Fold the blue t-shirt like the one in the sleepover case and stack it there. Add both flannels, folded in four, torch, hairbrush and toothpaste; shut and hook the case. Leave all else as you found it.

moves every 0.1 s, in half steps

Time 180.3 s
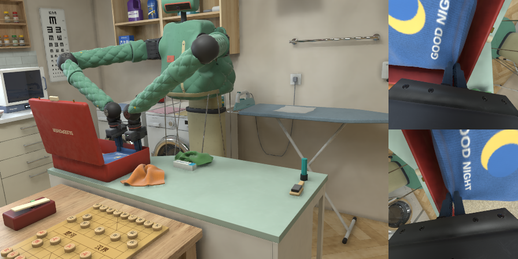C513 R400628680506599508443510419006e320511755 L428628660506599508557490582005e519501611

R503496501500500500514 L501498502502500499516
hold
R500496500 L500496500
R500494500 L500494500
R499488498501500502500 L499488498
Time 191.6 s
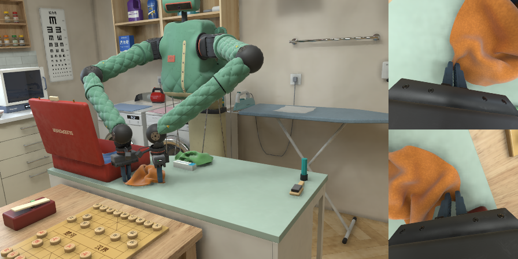C513 R422642604500600500420500440011e368530705 L460642598500600500477500597004e563513611

R503502505
R504502507 L501504506
L499502507
hold
hold
L501502506
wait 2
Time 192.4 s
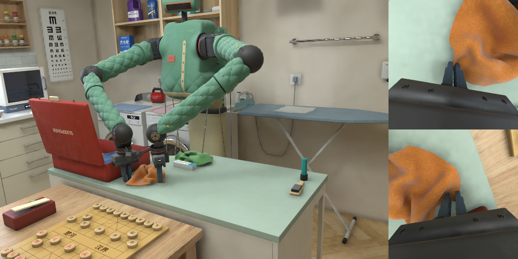C513 R423642604500600500420500440011e368530705 L460642598500600500477500597004e563513611

hold
R503502505500500500495 L500504504500500500492
hold
hold
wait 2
R503492505500500500497 L505492504500502500500
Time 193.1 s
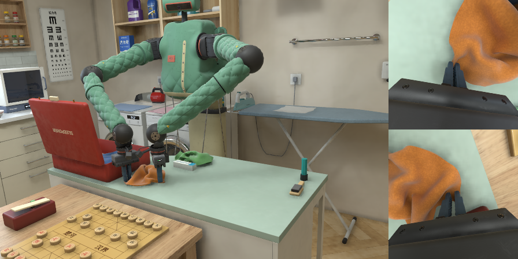C513 R423642604500600500420500440008e368530705 L460642598500600500477500597004e563513612

R504478507500498500500 L506480503500504500500
R506460506500496500500 L509462500500508500500
R508446507500496500497 L511448499500510500500
R511432512499494498500e495472496 L515432499500514500500
R513422516499494498500e494466497 L519422497500518500500e522468499
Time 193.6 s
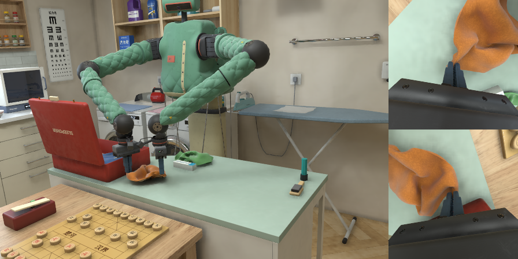C513 R425630606500600499423500437003e364523705 L464630597500600500487500599004e570508612

R515418515500492500500e497466495 L519418497500522500500e523464504
R518418515502492499500e498468496 L520420496499522498500e524468503
R519418517502490499500e498466496 L520420496500526500500e524472507
R520422519500490500500e498468496 L520422496500528500500e525474504
R520422521500490500500e499468498 L521420497500528500500e524474510
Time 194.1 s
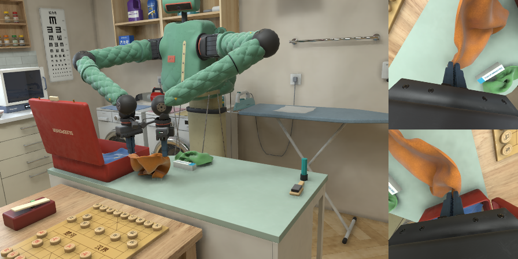C513 R430609610500600499428500431003e360510707 L469610595499600500509500600004e580498615

R521420522502488499500e501468497 L523418496499528498500e528474510
R520418521502488499500e501466497 L522418499501528497500e523476508
R520418521500490500500e503466496 L521418497500528500500e521476509
R520422521500490500500 L520422498500528500500
R521422522500488500500 L520420496500528500500
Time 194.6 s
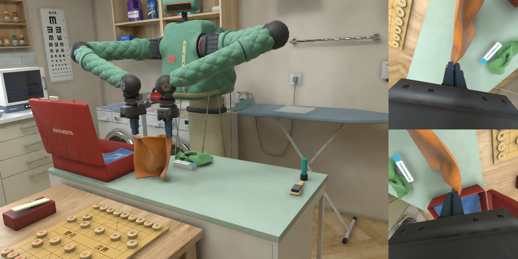C513 R436589615500600500435500424003e357498708 L475589594499600500534500594004e591490619

R521420522500488500500e505464497 L520418496500530500500
R519424522500490500500 L521422497500528500500
R519428517500492500500 L520428498499526498500
R516444516502492499500 L516444500501520497500
R509458513502494499500 L509458500502514499500
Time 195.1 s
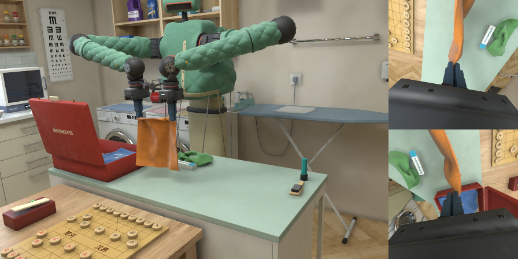C513 R441572619500600500442500419003e356488710 L480572593500600500554500584003e599486623

R505468509500496500500 L506468499500510500500e496488500
R503482505e511498492 L504480503e492492498
R501492506500498500500 L500490504500504500500
R500496504 L500496504500502500500
hold
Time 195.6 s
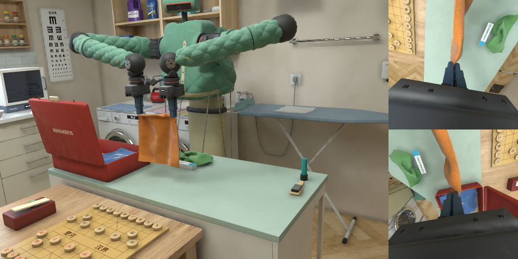C513 R441569619500600500443500418003e356485710 L480569592500600500557500582003e600484624

hold
hold
B500501500
B498505500
B497510500
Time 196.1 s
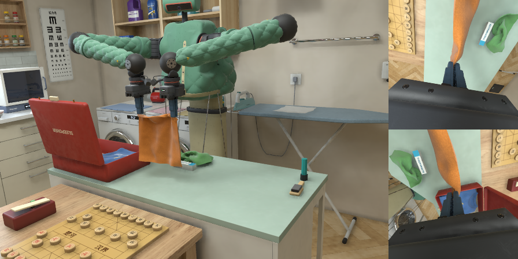C513 R442569619501600500443500418003e357485710 L481569592500600500557500582003e601484624

B495516500
B493521500
B492527500
B491531500
B489535500
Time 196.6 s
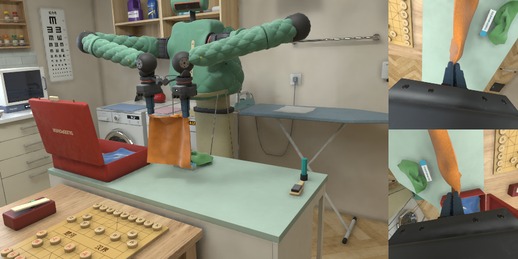C513 R454569615500600500443500418003e369485706 L493569588500600500557500582003e613484620

B487539500
B487542500
B486546500
B485546500
B485548501
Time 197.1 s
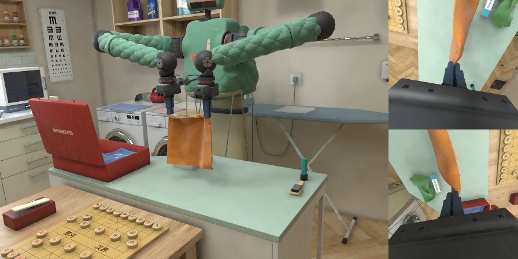C513 R479569607500600500443500418003e391485699 L518569580500600500557500582003e635484613

B485549501
B485548500
B484549500
B485547500
B486544500
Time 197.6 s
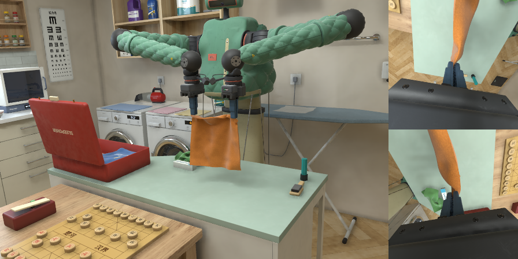C513 R502569600500600500443500418003e416485691 L541569573500600500557500582003e661484604

B487541500
B488539500
B489535500
B490530500
B492526501
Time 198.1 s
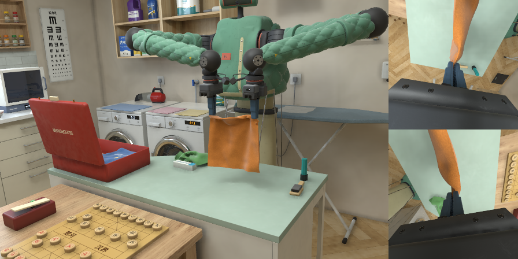C513 R522569594500600500443500418003e435485685 L562569566500600500557500582003e679484598

B494521501
L499496503 B495515500
B497510500
hold
hold
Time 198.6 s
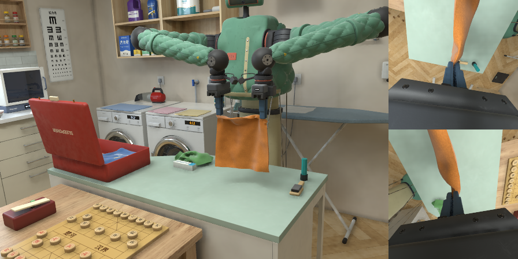C513 R528569591500600500443500418003e442485682 L568569564500600500557500582003e687484596

hold
hold
hold
hold
hold
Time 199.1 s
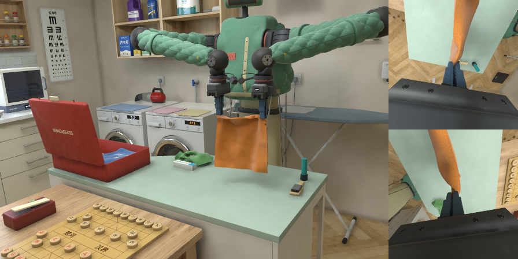C513 R528569592500600500443500418003e443485682 L568569564500600500557500582003e687484596

R497496504
Re508516493 Le485508493
L497494504
Re510520492 Le490516494
Re510520492 Le491518496
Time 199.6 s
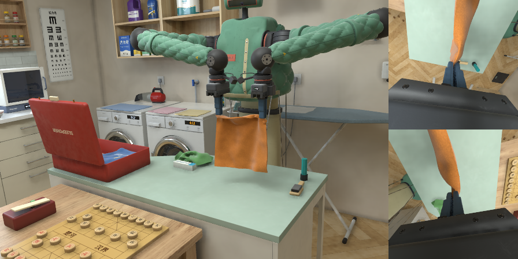C513 R528569592500600500443500418003e442486682 L567568564500600500557500582003e687485596

Re510526492 Le491524496
Re508526493 Le491524496
Re508526493 Le488524495
R500494504e509526495 Le489526497
Re509528495 Le489530497
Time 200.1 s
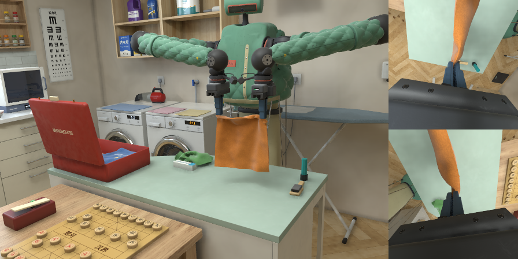C513 R528569592500600500443500418003e442490683 L567569564500600500557500582003e688491597

Re509532495 Le491532496
Re509532495 Le491530496
Re511532494 Le489530497
Re511532494 Le489534497
R499496503e511532494 Le489534497
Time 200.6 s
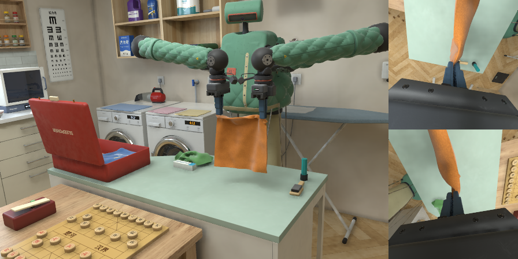C513 R528569592500600500443500418003e442495684 L568569564500600500557500582003e689499598

Re511534494 Le489534497
Re511534494 Le489534497
Re511534494 Le489534497
Re511534494 Le489534497
Re511534494 Le488534495
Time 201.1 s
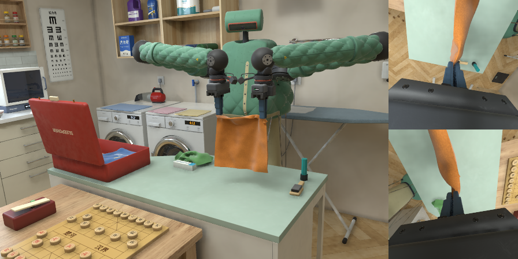C513 R528569592500600500443500418003e443501686 L568569564500600500557500582003e690507599

Re511532494 Le488530495
R499498503e511532494 Le488530495
Re512532493 Le488530495
Re512532493 Le486530496
Re512528493 Le488526495
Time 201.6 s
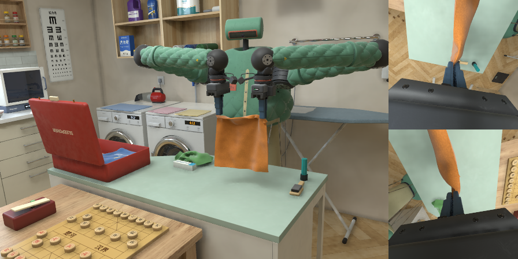C513 R528569592500600500443500418003e444507687 L567569564500600500557500582003e689514600

R500498504e510526492 Le488522495
Re510524492 L500498504e488518495
Le488516495
hold
R499498503e509516491 Le487508493
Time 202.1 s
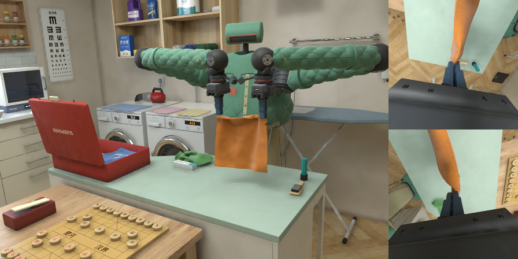C513 R528569592500600500443500418003e444510687 L568569564500600500557500582003e689518600

R499498503
hold
hold
hold
hold
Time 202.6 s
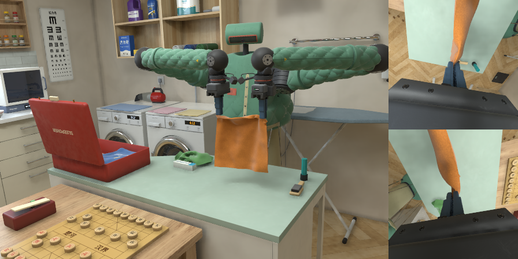C513 R528569592500600500443500418003e444510688 L568569564500600500557500582003e689519600

hold
hold
R492500502 L493500499
R485506501 L486504496
R477510499 L480510493
R470514498 L475514491
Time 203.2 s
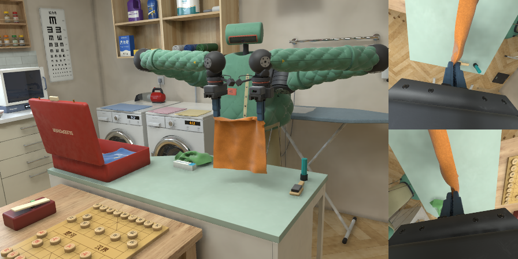C513 R525570591500600500443500418003e443511688 L565570563500600500557500582003e687519599

R464518497 L472520490
R461524496 L472522490497502499500
R461526496 L472524490
R467528498 L475526491
R475528500e497522495 L481528494
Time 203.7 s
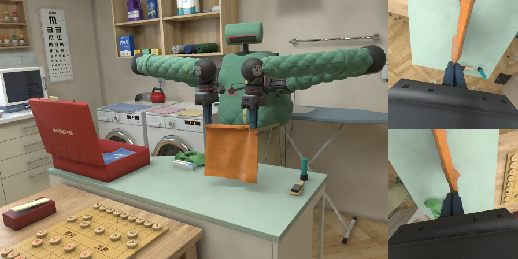C513 R515578589501600500443500418003e438516690 L557578559500600500558500582003e680520595

R482528501 L487526498
R489526504499500503500 L494528501e481508490
R494530506 L499528503e487506493
R498530505496500502500 L500528504496500502500
R501532506495500503500 L504530507495500503500
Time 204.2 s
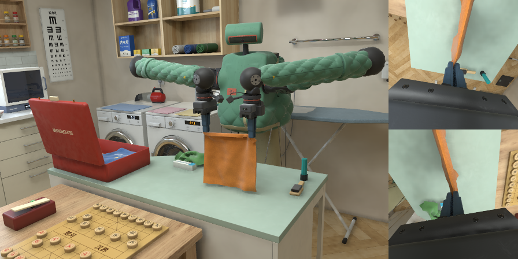C513 R514587589500600498443498418003e437520691 L556587559499600499558502582003e678521594

R503532510494500506500 L505532509493500504500
R505532513494500506500 L506530511494500506500
R505532513496500505500e504516491 L508530511494500506500
R506532515496500505500e504516491 L509530513495500503500
R511530519495500503500e504516491 L511530517495500503500
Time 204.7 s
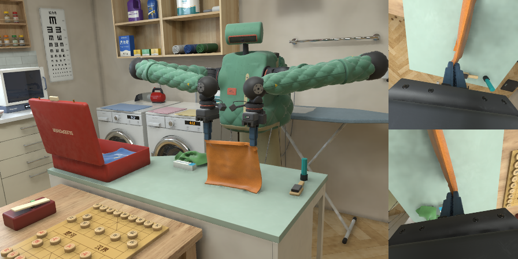C513 R515596592496600494443492418003e436522691 L558596562495600494557508582003e682525595

R513532525495500503500 L515530524495500503500
R515530528496500505500 L520528528495500503500
R520528532496500505500 L522530531496500502500
R522528536 L524530535496500502500
R523528538496500502500 L526528536496500502500
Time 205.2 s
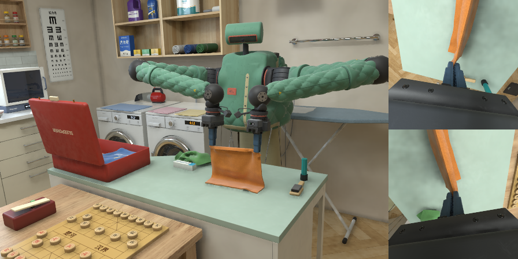C513 R520604599493599490443488419003e435524691 L563604569493599490557512581003e689530598

R523526538e505512493 L526526538496500502500
R523526538 L526526538e518512508
R523524538499500503500 L525524537498500501500
R522524536 L524522535
R522522536 L525522534
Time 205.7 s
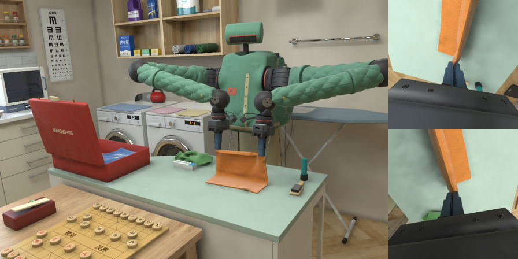C513 R526611608492599489443486419003e435526691 L569611578492599489557514581003e696534601

R522522536 L523522533
R522522536 L524520535
R522520536 L524518535
R522518536 L524518535
R523518538e509514488 L524518535
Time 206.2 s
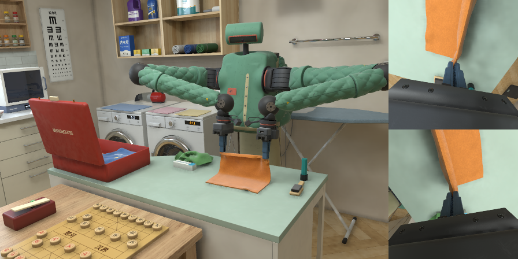C513 R532617616492599489443486419003e435529690 L575617586492599489557514581003e702538604

R523518538e511512487 L526518536
R522516536e509508491 L524516535
R519514531 L522514531e514506508
R515510528 L519510526
R512506521 L513502520
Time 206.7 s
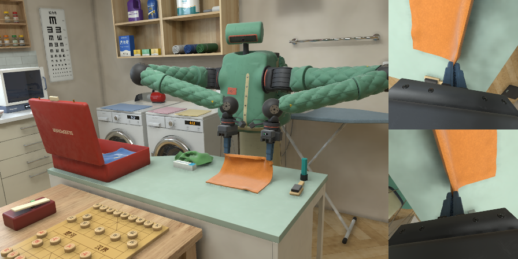C513 R537621624492599489443486419003e436529689 L580622593492599489557514581003e707540608

R508506519 L510504518
L506500511
R501498506
hold
hold
R496494497 L498492496501500497500
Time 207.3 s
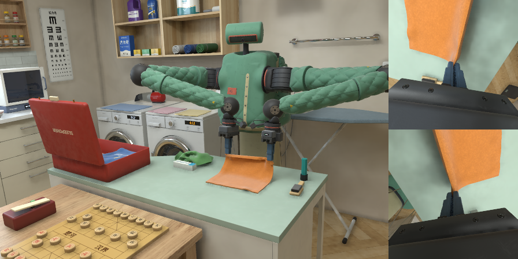C513 R538622625492599489443486419003e437530688 L581622595492599489557514581003e708541609

R493490492502500499500 L496490493
R491488487505498497500 L493488488504498495500
R487488484507498496500 L491488484506498494500
R484488479509500495500 L486486478508500493500
R482490476510500492500 L482488476510500492500
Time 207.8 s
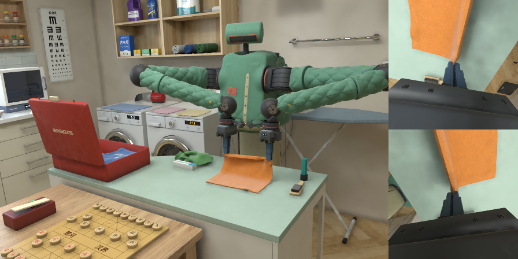C513 R536621621495600493444491418003e436531689 L579621591495600493557509582003e704539605

R480492472511500492500 L481492474511498492500
R478496473511498492500 L479496475511498492500
R478500473514498492500 L481500474513500491500e450488471
R480506472514498492500 L481504474513500491500e442484470
R480512472513500491500 L481510474513500491500e442492470
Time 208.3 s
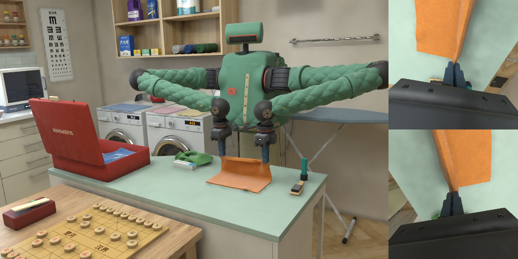C513 R531620613503600504444505417003e435537689 L574620584503600504556495582003e693535599

R478516473513500491500 L479516475513498491500
R477518474511500492500 L479518475511498492500
R479520475509500495500 L481518474508500493500
R480520477505500497500e515526485 L482520476506500494500
R483522477505498497500e514526488 L483520477e454508479
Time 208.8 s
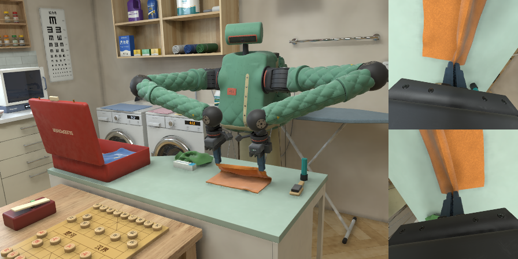C513 R525626605510598515445517418003e436544687 L568626576510598515555482582003e682536593

R481522478e515528485 L486522478504500498500e455504481
R482524480504500498500e515532485 L484522479
R483526482e515532485 L486526483502500499500
R486524483e515526485 L486524483
R487524484 L489524483
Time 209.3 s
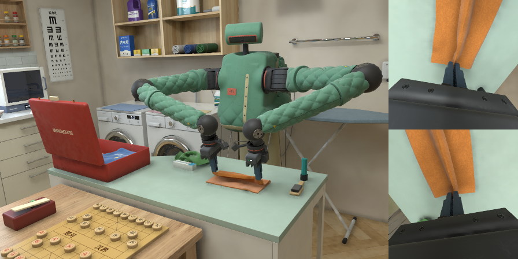C513 R521634599511598517445520419003e437549686 L564634570511598517555480581003e674537590

R488520486498500501500 L490520485497500499500
R491516491496500502500 L492516490
R493512495 L494512494496500502500
R494510497496500502500 L495508496
R496506497496500502500 L497506499496500502500
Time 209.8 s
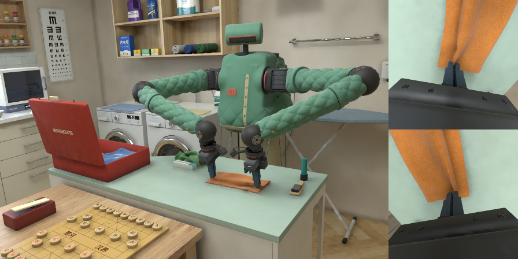C513 R519638596510598515445518418003e438552685 L562638567510598515555482582003e671539589

R498502501 L498502501
L501498502
hold
hold
R496496500497500504500 L497492499496500502500
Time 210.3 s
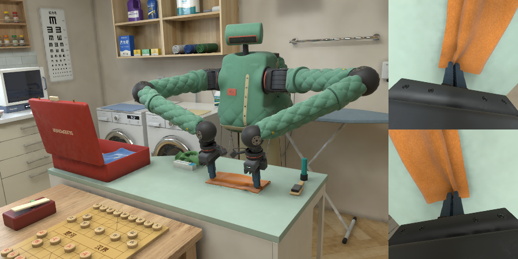C513 R519639595510599514445517418003e438552685 L562639566510599514555483582003e672539589

R493492495494500506500 L494488497494498506500
R491486491489500508500 L490484494489498508500
R491484491485500510500 L491484491484500509500
R493486492483500511500 L493486492482500510500e503496501
R496492497483500511500 L495490496483500511500
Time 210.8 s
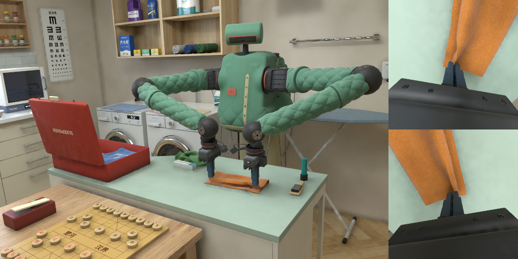C513 R517637593503600504444505417003e438547685 L560637564503600504555495583003e675538590

R498500501483500511500 L498498501482500512500
R499506503482500512500 L500506504482500512500
R502510504483500511500 L502510504483500511500
R503510505487500509500e512500489 L503512505489500508500
R502510508e512506489 L504512507493500504500
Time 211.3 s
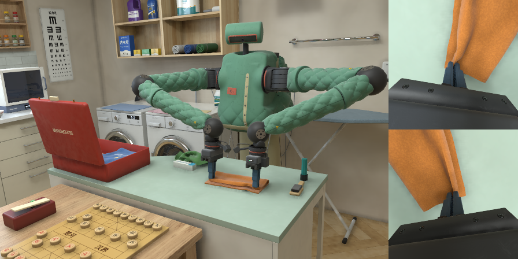C513 R517639593493599490445488418003e438544685 L560639564493599490555513583003e681540593

R504508511e508506493 L504508511
R504508511e507514492 L507506512e492508498
R505502509 L506500511
R502500508
R501502506
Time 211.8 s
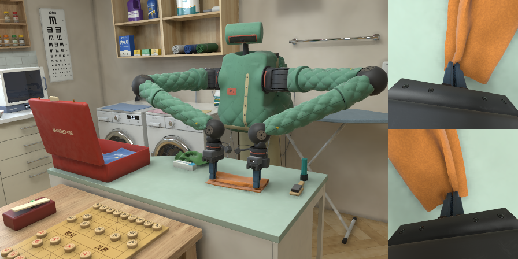C513 R518641595492599489445486418003e438544685 L561640566492599488555514583003e682540593

L501498502
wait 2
R501494506 L502494504
R503488510498498501500 L504490507500502500500
R505482513 L506482511
R508474514500500500500 L509474513
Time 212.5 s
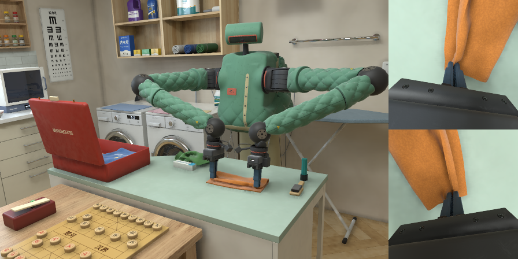C513 R519640595492599488446486417003e437543686 L562640567492599489555514582003e683540594

R512466518 L512466518
R515464524 L515462524
R515464528 L518462529
R517462532 L520462532
R524460539e503476501 L524460539
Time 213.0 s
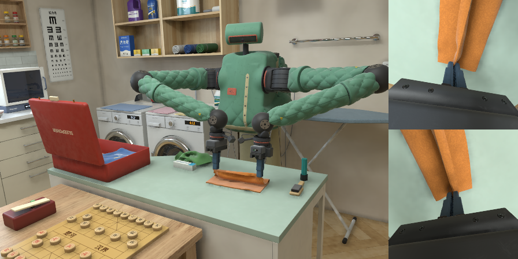C513 R523631602492599488445486417003e436538687 L566630573492599489555514582003e690539597

R530458547498500501500 L529458545498500501500e533492518
R535458552497500504500 L535460552
R535462552 L535460552496500502500
R525474541496500502500 L527474540496500502500
R514484526496500502500 L515482524496500502500
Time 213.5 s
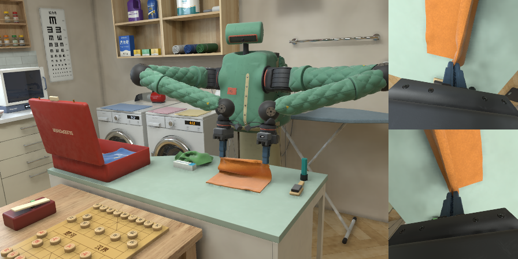C513 R531621613490599486446483418003e436530688 L574621585490599486555517582003e702538604

R500498504496500502500 L499496503496500502500
R488510486496500502500 L489508488495500503500
R479520475496500505500 L479520475495500503500
R476524470494500506500 L476524470493500504500
R476524470491500505500 L476524470493500504500e466500480
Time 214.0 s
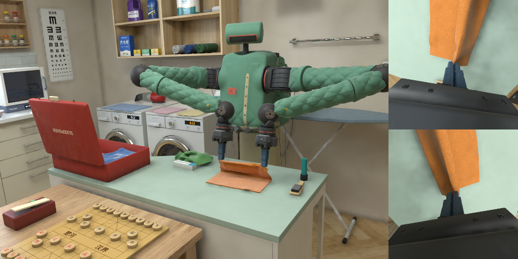C513 R529625609488598483446479418003e437531688 L571625580488598483555521581003e700539602

R477524471491500505500 L477524471491500505500
R479524475491500505500 L478522473491500505500
R480524477491500505500e513518486 L482524476491500505500
R483522477491500505500e513516486 L483522477492500507500
R484522479492500507500e513516486 L484522479492500507500
